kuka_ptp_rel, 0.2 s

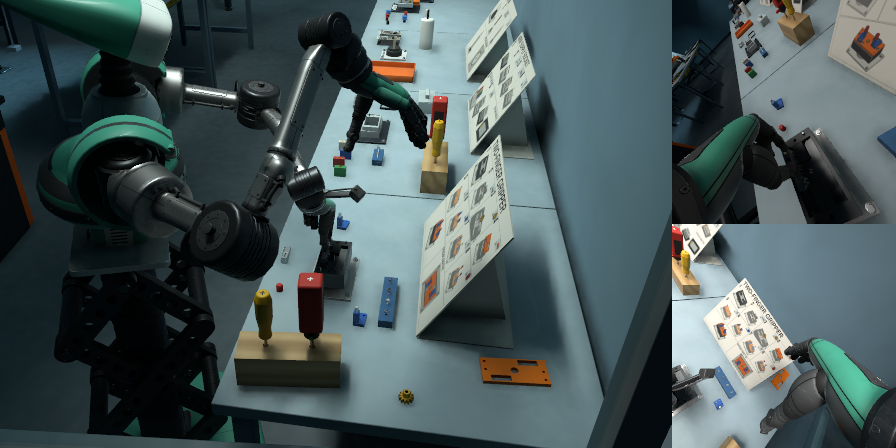R joints 94 65 -45 109 -100 104 -144, 449 -297 421, 0 0 -100, 100 1 0, 96, tips 15 -12 123, 21 106 124, 4 106 125, -13 107 122, -28 104 102. L joints 84 -5 -95 84 63 -113 152, 408 -87 78, 2 -8 -100, -44 -90 6, 8, tips 15 -30 124, 15 -64 125, 7 -43 68, -10 -40 61, -20 -38 54. Torso joints 298. Base. Camera 111 -1187 883, 23 80 -55, 96 -28 0

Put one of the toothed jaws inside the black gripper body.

L: PTP_REL {A1 -0.02, A2 0.29, A3 -0.04, A4 0.14, A5 -0.09, A6 0.11, A7 -0.12}
L: GRIP(0.0)
